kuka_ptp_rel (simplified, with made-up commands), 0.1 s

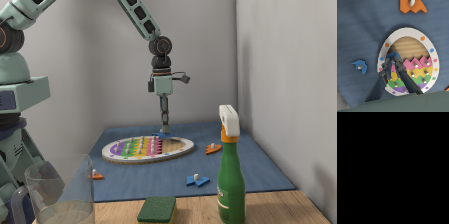R joints -1 47 9 102 -13 32 14, 522 69 70, 0 0 -100, 9 -100 0, 12. Torso joints 387. Base. Camera 542 -1088 373, -1 98 -21, 100 -1 -6

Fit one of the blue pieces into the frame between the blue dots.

PTP_REL {A1 -0.13, A2 0.82, A3 -0.22, A4 -0.14, A5 -0.13, A6 -0.74, A7 0.08}
GRIP(0.0)
